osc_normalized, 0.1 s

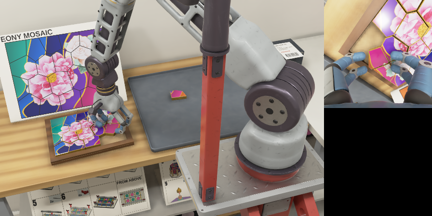R 607 356 30, 0 0 -100, 67 74 0, 51, tips 18 -33 132, 18 34 133, -18 38 137, -18 -33 133. Base. Camera -400 414 903, 76 -17 -63, -25 -97 -4

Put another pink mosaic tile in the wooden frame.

[0.042, -0.084, 0.024, 0.002, 0.000, -0.070, 0.21, 0.000, 0.000, 0.000, 0.000, 0.000, 0.000, 0.000, -0.014, -0.006, 0.000, 0.000, 0.000, 0.000, 0.000, 0.000]
